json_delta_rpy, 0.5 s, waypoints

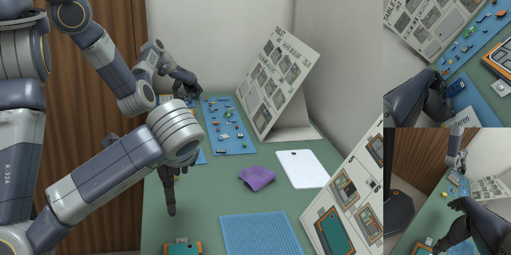R 318 -185 115, 0 9 -100, 3 100 9, 96, tips 15 -12 123, 21 106 124, 4 106 125, -13 107 122, -28 104 102. L 394 553 6, 2 17 -98, -100 0 -2, 16, tips 17 -25 106, 17 -69 107, 6 -44 74, -10 -40 66, -21 -39 60. Base. Camera 324 -816 559, 5 90 -44, 100 -7 -3

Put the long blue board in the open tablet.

{"right": {"position": {"x": 0.1, "y": 0.5, "z": 0.0}, "rotation": {"roll": 0.1, "pitch": 0.0, "yaw": 0.0}, "thumb": {"thumb_x": -0.1, "thumb_y": 0.3, "thumb_z": 0.1}, "index": {"index_x": 0.0, "index_y": -0.1, "index_z": 0.0}, "middle": {"middle_x": 0.0, "middle_y": 0.0, "middle_z": -0.1}, "ring": {"ring_x": 0.0, "ring_y": -0.1, "ring_z": 0.0}}, "left": {"position": {"x": 0.6, "y": 0.3, "z": 0.0}, "rotation": {"roll": 0.0, "pitch": -0.1, "yaw": 0.0}, "grip": 0.12, "thumb": {"thumb_x": 0.0, "thumb_y": -1.9, "thumb_z": -0.2}, "index": {"index_x": 0.0, "index_y": 4.0, "index_z": 1.0}, "middle": {"middle_x": 0.0, "middle_y": 0.1, "middle_z": -2.6}, "ring": {"ring_x": 0.0, "ring_y": 0.0, "ring_z": -2.5}, "little": {"little_x": 0.0, "little_y": 0.0, "little_z": -2.0}}}
